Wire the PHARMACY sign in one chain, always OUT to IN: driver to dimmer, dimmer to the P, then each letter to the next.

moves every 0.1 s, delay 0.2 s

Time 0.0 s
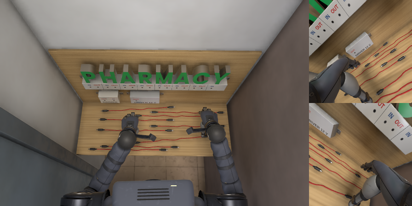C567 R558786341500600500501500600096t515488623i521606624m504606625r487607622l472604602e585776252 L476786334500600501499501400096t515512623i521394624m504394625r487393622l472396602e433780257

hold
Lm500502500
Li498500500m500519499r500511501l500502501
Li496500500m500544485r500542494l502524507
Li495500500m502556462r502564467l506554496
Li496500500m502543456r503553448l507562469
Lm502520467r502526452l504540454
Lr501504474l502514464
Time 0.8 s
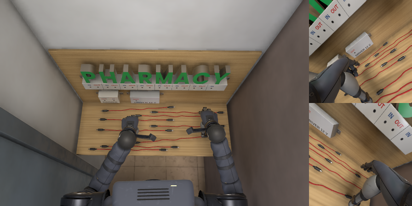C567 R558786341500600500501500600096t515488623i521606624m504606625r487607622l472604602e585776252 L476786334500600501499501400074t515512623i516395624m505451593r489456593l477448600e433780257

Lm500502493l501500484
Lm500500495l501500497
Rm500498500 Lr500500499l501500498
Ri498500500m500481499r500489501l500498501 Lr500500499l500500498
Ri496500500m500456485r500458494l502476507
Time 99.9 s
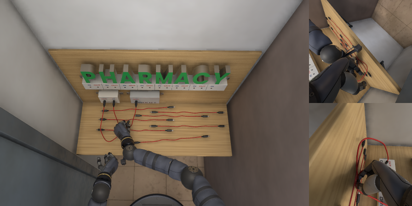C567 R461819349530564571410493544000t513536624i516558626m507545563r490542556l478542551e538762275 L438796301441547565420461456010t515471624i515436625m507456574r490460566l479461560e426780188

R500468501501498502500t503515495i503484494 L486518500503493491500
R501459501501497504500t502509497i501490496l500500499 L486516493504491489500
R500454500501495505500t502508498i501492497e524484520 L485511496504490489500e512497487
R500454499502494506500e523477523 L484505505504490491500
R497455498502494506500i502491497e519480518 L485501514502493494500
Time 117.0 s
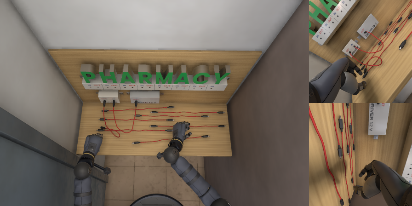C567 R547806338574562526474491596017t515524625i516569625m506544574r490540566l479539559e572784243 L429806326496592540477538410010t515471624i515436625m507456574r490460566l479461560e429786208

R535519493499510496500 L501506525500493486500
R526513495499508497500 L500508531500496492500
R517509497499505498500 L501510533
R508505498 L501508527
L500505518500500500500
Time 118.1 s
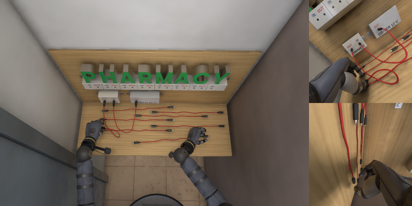C567 R565815334581557512490494599017t515524625i516569625m506544574r490540566l479539559e576785240 L430810344510591540493540409010t515471624i515436625m507456574r490460566l479461560e430787225

L500501499
L500504499
L500507500500501500500
L501510500501502500500
L501510500501503501500
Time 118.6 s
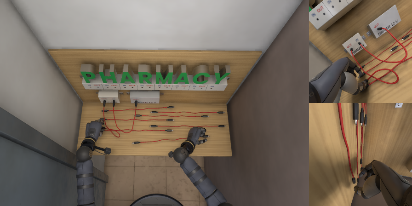C567 R565815334581557511491494599017t515524625i516569625m506544574r490540566l479539559e576785240 L430812344510591540493540409010t515471624i515436625m507456574r490460566l479461560e429787225

L500509500
L499506500500501500500
hold
hold
hold
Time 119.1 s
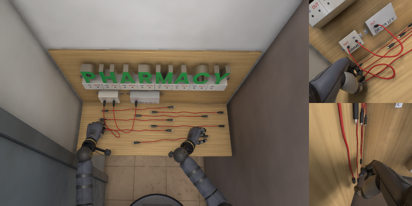C567 R565815334581557511491494599017t515524625i516569625m506544574r490540566l479539559e576785240 L430816344511591540490541409010t515471624i515436625m507456574r490460566l479461560e427786225

Li500501500
Lt500496500i500505500
hold
Li501505500
Lt500496500i501505500
Lt500496500i500501500
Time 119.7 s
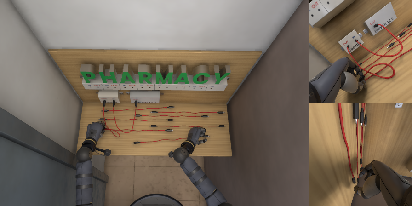C567 R565815334581557511491494599017t515524625i516569625m506544574r490540566l479539559e576785240 L430816344511591540490541409005t515468624i515439626m507456574r490460566l479461560e427786225

Lt500501500i500502499
Lt501497499i501506498l500500499
Lt501492497i502511496m500500497r500500497l500500498
Lt501487496i502513496l501500497
Lt501489496i502511496m500500497
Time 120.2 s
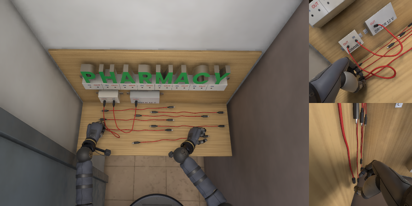C567 R565815334581557511491494599017t515524625i516569625m506544574r490540566l479539559e576785240 L431816344511591540490541409003t515467624i516442625m507456574r490460566l479461559e427786225

Lt500493498i501507498m500500497r500500497l501499497
Lt500496499i500504499m500500497
Lm500500497r500500497l500500498
Lt500496499m500500497l500500498
Li501505498r499499498
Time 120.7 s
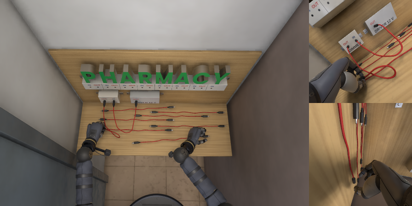C567 R565815334581557511491494599017t515524625i516569625m506544574r490540566l479539559e576785240 L431816344511591540490541409002t515466624i516442625m507456569r491460561l480460555e427786225

hold
Ll500499499
hold
hold
hold
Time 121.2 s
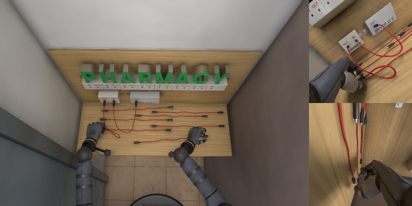C567 R565815334581557511491494599017t515524625i516569625m506544574r490540566l479539559e576785240 L431816344511591540490541409002t515466624i516442625m507456566r490459559l479460553e427786225

hold
L500498500t500495499i501506499m500500499r500499499
L500496500
L500493499
L499491499t500494498
L498491497
L498492496
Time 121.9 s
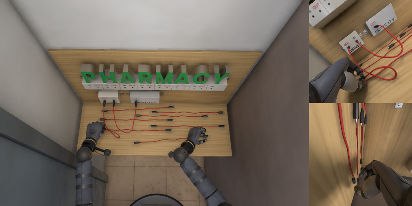C567 R565815334581557511491494599017t515524625i516569625m506544574r490540566l479539559e576785240 L431814344511591540490541409002t515466624i516442626m507456566r490458558l479459553e427786225

L499495496i501507498
hold
hold
hold
hold
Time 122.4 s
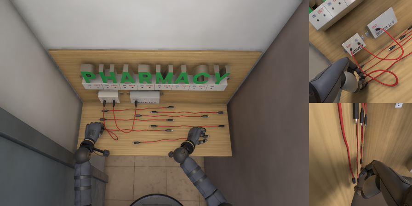C567 R565815334581557511491494599017t515524625i516569625m506544574r490540566l479539559e576785240 L430811343511591540490541409001t515466624i516442626m507456566r490458558l479459553e426786223

L501500497499500506500
L502500494499500512500
L503499492498499516500
L503500492498499517500e506501494
L503500492498499517500e499499494
L502501492498499517500e500500494
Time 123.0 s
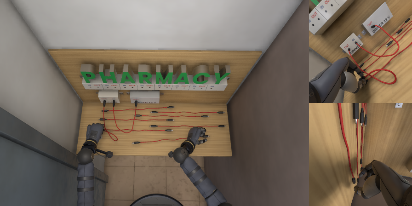C567 R565815334581557511491494599017t515524625i516569625m506544574r490540566l479539559e576785240 L430811340494592538484537408001t515466624i516442626m507456566r490458558l479459553e430787221

L503501492498499517500e506502494
L503501492498499517500e506502495
L503501492498499517500e502500496
L503502493498499518500e499499497
L502504494499499518500e498500499
